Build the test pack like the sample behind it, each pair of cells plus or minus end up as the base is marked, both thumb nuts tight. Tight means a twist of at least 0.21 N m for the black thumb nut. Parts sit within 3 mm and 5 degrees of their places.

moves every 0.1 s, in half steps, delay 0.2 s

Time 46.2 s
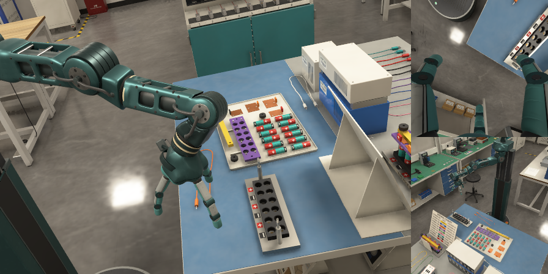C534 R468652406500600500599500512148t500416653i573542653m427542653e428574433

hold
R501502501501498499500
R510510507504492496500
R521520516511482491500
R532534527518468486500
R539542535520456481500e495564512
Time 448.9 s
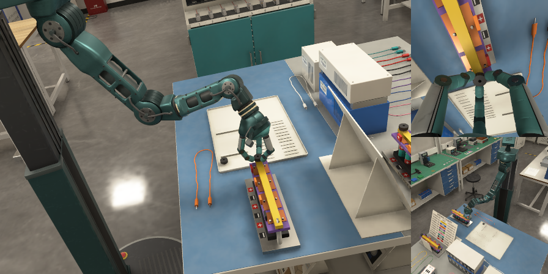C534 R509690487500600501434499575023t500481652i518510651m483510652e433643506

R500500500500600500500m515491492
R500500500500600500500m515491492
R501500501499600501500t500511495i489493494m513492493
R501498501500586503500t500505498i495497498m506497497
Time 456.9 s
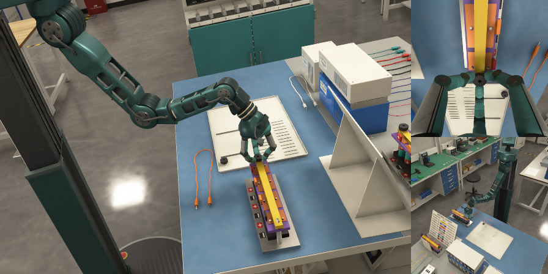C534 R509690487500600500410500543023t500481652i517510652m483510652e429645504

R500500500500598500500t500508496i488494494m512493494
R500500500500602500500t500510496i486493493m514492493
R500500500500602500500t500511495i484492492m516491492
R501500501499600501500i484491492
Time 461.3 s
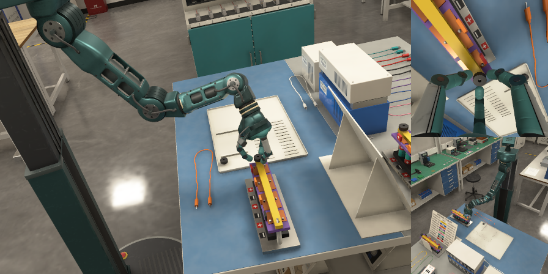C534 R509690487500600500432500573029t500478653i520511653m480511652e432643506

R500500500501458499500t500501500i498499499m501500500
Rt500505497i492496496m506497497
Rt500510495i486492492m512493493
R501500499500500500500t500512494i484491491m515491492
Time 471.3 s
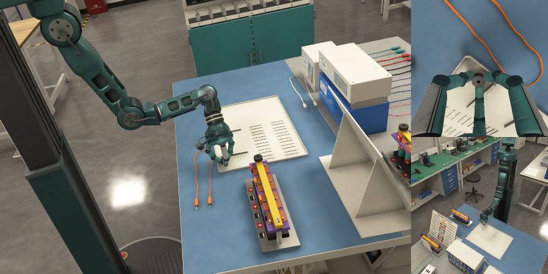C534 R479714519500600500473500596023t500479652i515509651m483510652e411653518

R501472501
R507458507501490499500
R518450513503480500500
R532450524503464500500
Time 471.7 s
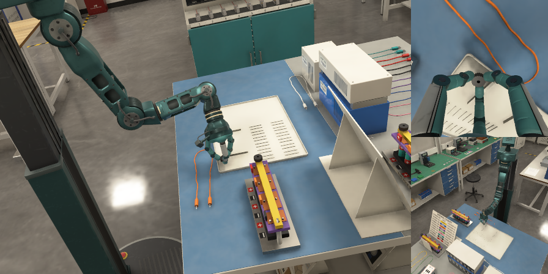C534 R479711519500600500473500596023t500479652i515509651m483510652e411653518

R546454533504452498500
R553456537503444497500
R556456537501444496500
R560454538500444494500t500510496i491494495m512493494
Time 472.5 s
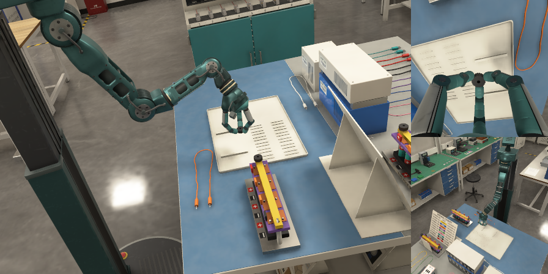C534 R500689534503600503414501551022t500480652i515509651m483510652e422648522

R548452533500450494500t500511495m515491492
R538458526500458494500
R529466521500466494500
R519476515501476496500t500509496i490494495m513492494
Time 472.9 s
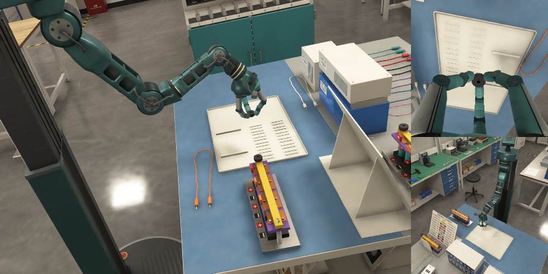C534 R511680541506600503402505518022t500480651i515509651m483510652e430644524

R513484509501484499500t500507497i492495496m510494495
R507492504501492499500
Rt500508497i492495496
hold
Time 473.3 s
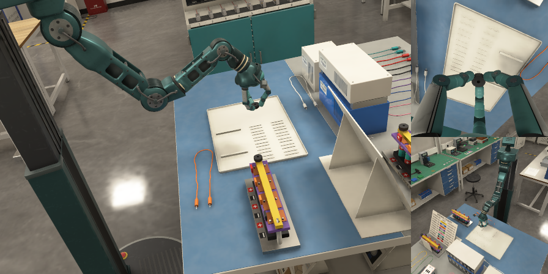C534 R514676543507600504400507505023t500479651i515509651m483510652e432642524

hold
B499500502
B498500507
B496500516
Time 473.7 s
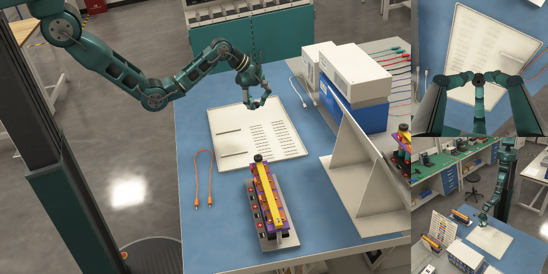C534 R514676543508600505400507504023t500479652i515509651m483510652e432642524

B493500526
R497498503 B491500535
B489500543
B487499550
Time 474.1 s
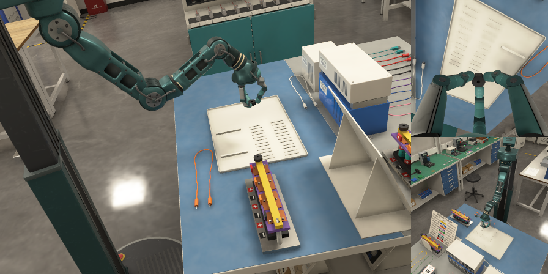C534 R509676552507600505400507498023t500479652i515509651m483510652e428642528

R499500501 B484499557
B483499563
B481499568
B480499574
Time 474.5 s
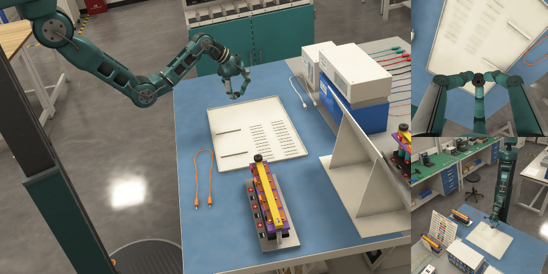C534 R493676572506600506402507482023t500479652i515509651m483510652e418642535

R499500499500498500500 B479499578
B478498582
R500498500 B477498584
R499498501 B477498586
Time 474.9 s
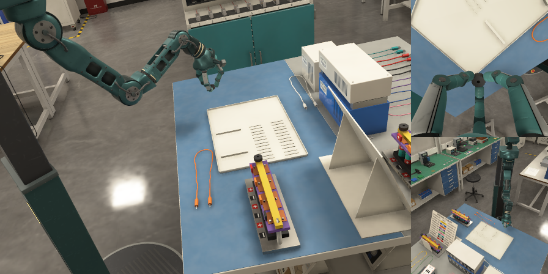C534 R467676595505600507409507460023t500479652i515509651m483510652e402642542

Ri493495497m510493495 B477498586
B477498585
B477498584
R501500499 B477498581
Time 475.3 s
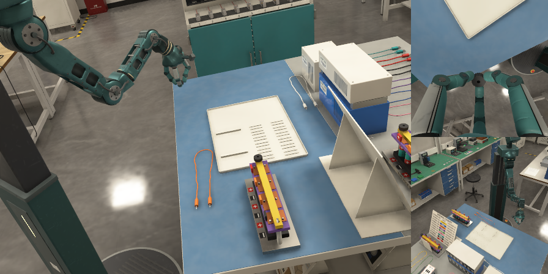C534 R437676611503600508420507441023t500479652i515509651m483510652e388642545

B478498578
B480498574
B482499569
B483499563
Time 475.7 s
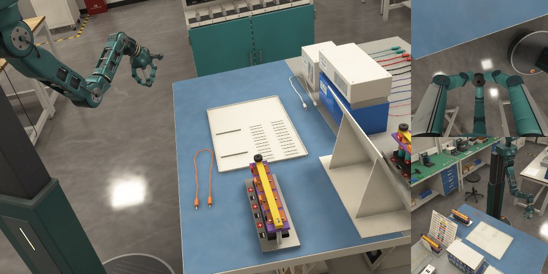C534 R398676621501600509438507422023t500479652i516509651m483510652e365642544

B484499558
R503500500 B486499552
B488499543
B490499535
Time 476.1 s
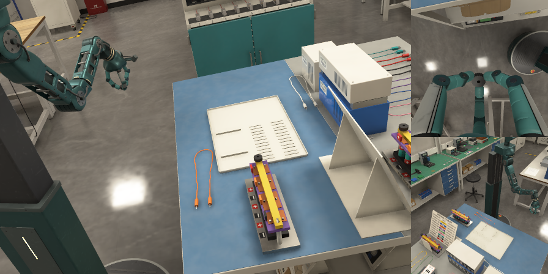C534 R374676622499600509451507413023t500479652i516509651m483510652e355642541

B493499527
R503500500i492494496 B495499518
R504502501500502500500 B498500509
B499500501
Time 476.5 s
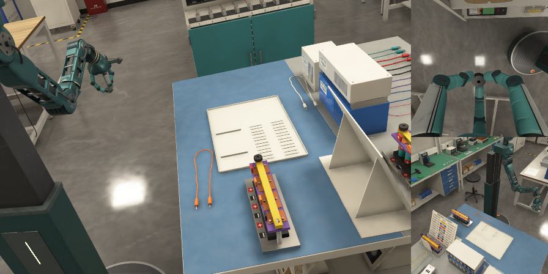C534 R359676620499600509460507409023t500479652i515509651m483510652e347642538

B500500494
B499500486
B498500478
R501498499 B497500471
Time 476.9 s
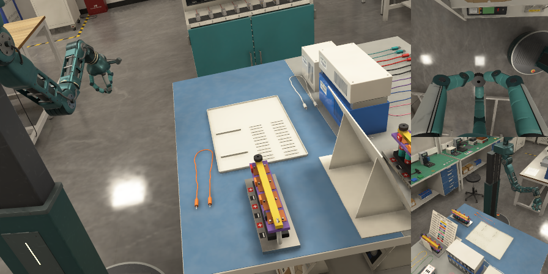C534 R361676620499600509458507410023t500479652i515509651m483510652e347642537

B497500464
B496500458
R503500500 B495500452
B495500446
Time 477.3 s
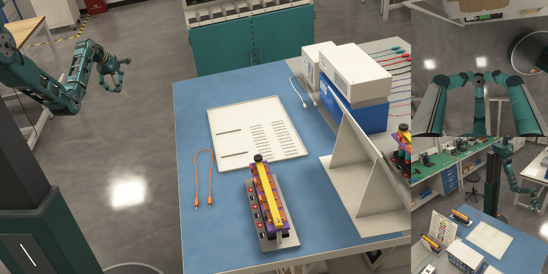C534 R375676616500600509449507414023t500479652i515509651m483510652e354642535

B494500440
B494500435
B493500430
B493500426
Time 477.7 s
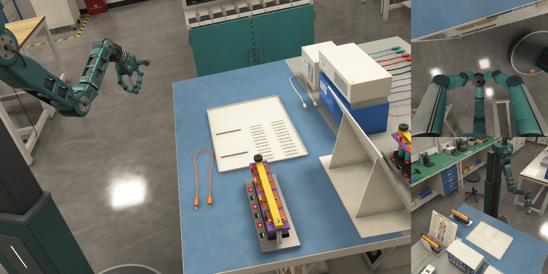C534 R399676605501600509436507424023t500479652i515509651m483510652e364642529

R501500499 B492500422
B492500419
B492500415
B492500413
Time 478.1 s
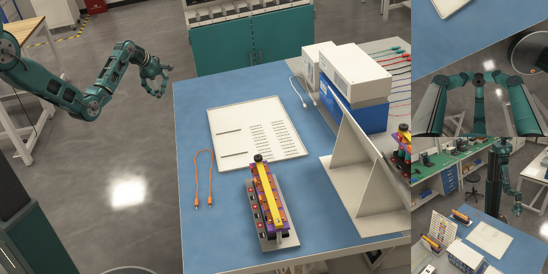C534 R427676586503600508420507440023t500479652i515509651m483510652e376642519

B491500412
B491500411
B491500409
Ri492494496 B491500410
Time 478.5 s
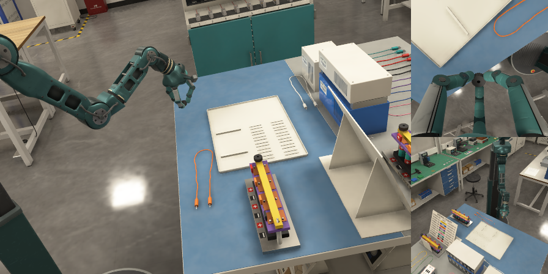C534 R450676562505600508409507459023t500479652i515509651m483510652e384642510

Ri492494496 B491500411
Ri492494496 B492500412
Ri492494496 B492500414
Ri492494496 B492500417
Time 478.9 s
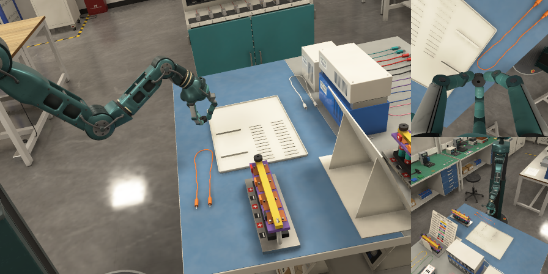C534 R470676523507600506401507486023t500479652i515509651m483510652e393642490

Ri492494496 B492500420
Ri492494496 B492500424
Ri492494496 B493500429
Ri492494496 B493500433
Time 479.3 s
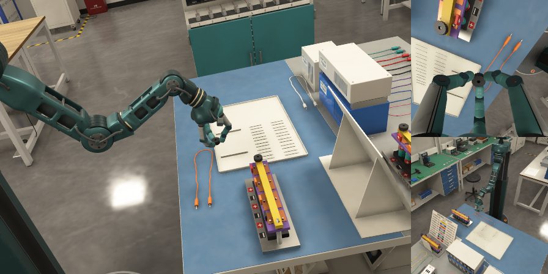C534 R478676489508600504401507509023t500479652i515509651m483510652e396642474

Ri492494496 B494500438
R500500503i492494496 B494500444
Ri492494496 B495500451
Ri492494496 B495500457
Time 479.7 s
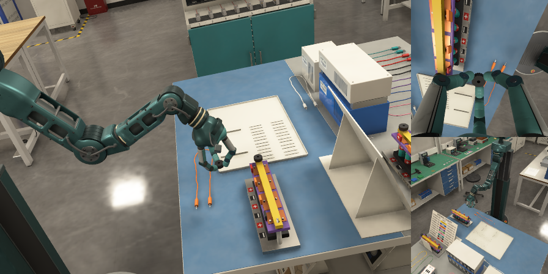C534 R479676464508600503403507525023t500479652i515509651m483510652e396642464

Ri492494496 B496500464
Ri492494496m510494496 B497500471
R501500501i492494496 B498500479
Ri492494496 B498500486
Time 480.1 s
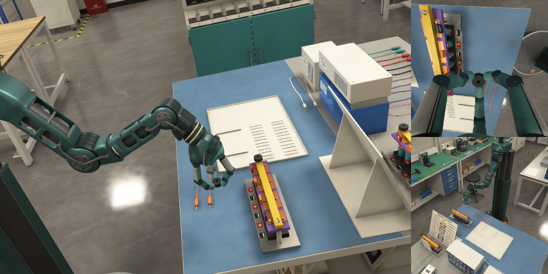C534 R477676446509600502407507536023t500479652i515509651m483510652e394642456

R502500504i492494496m510494495 B499500493
Ri492494496 B504500496
Ri492494496 B515500495
Ri492494496 B530499493
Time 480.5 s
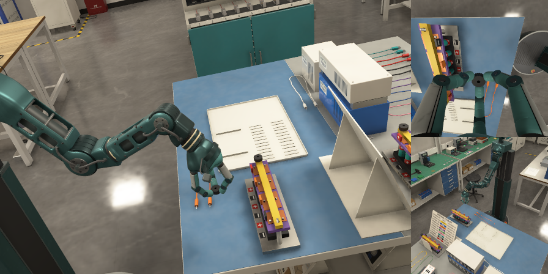C534 R477676441509600502409508540023t500479652i515509651m483510652e394642452

Ri492494496 B544499491
Ri492494496 B554500490
Ri492494496 B560500487
Ri492494496 B560499483
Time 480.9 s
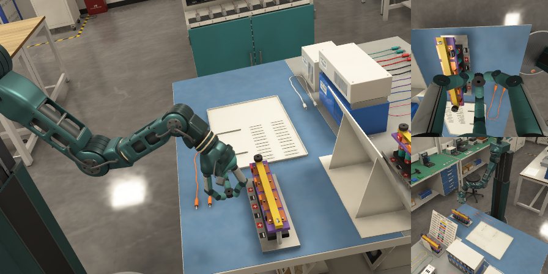C534 R489675434509600501410508543023t500479652i515509651m483510652e404642449

Ri492494496 B555499482
Ri492494496 B546500487
Ri492494496 B534500492
Ri492494496 B519500495
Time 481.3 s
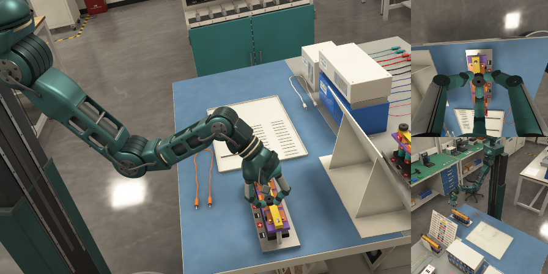C534 R513676424509600501412507548023t500479652i515509651m483510652e428642444

Ri492494496
Ri492494496
Ri492494496
Ri492494496
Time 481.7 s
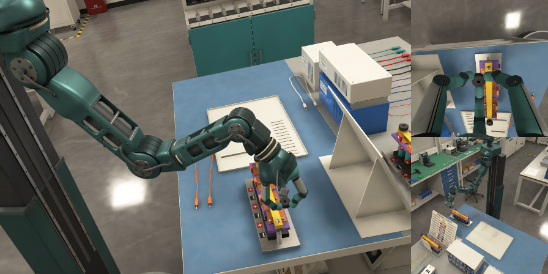C534 R519676422509600501413507548023t500479652i515509651m483510652e437642441

Ri492494496
Ri492494496
Ri492494496
Ri492494496
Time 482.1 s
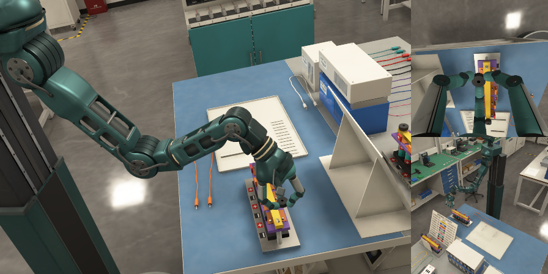C534 R519676422509600501413507548023t500479652i515509651m483510652e437642441

Ri492494496
Ri492494496
R500502500i492494496
R497510500500498503500i492494496
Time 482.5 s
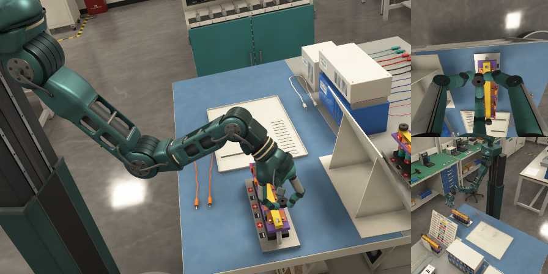C534 R518676422509600501413508549023t500479652i515509651m483510652e437642441

R493518502500496506500i492494496
R486528501499492510500i492494496
R483534501498492511500i492494496
R485530502498492509500i492494496
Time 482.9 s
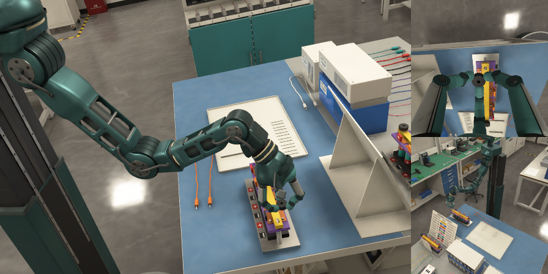C534 R517679422505600501411504546023t500479652i515509651m483510652e437642441

R490522502500494506500i492494496
Ri492494496
Ri492494496
Ri492494496
